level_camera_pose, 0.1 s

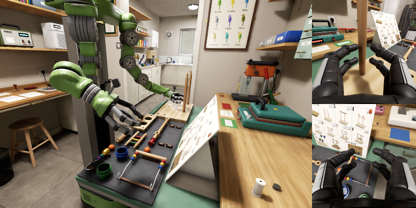R -63 217 426, 82 58 -3, -4 0 -100, 39, tips 18 -28 147, 18 27 146, -18 28 146, -18 -27 146. L 219 339 1092, 43 1 -90, -90 1 -43, 26, tips 19 21 146, 18 -21 146, -18 -22 146, -18 21 146. Base. Camera 462, 1 33 94, 100 -3 0
R484554356582558497496500400039t500500500i500500500m500500500r500500500 L555585523543501410410501457026t500500500i500500500m500500500r500500500 B500500500

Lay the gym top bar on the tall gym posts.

L547586526538505408407504462018t500499500i500502500m500501500r500499500
